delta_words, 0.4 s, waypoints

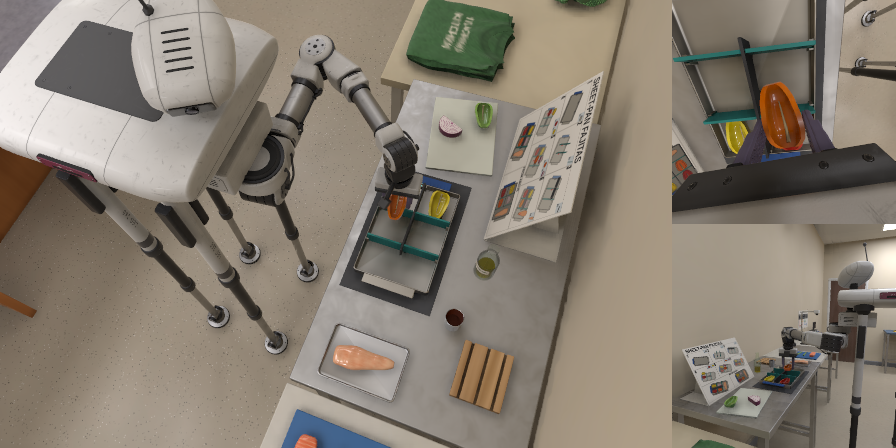R 62 1264 677, -1 100 0, -97 -1 25, 49. Base. Camera 1361, -7 90 44, 100 8 0

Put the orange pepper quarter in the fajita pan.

R left 18 down 22 near 25 cw 7 close 3 B500500500
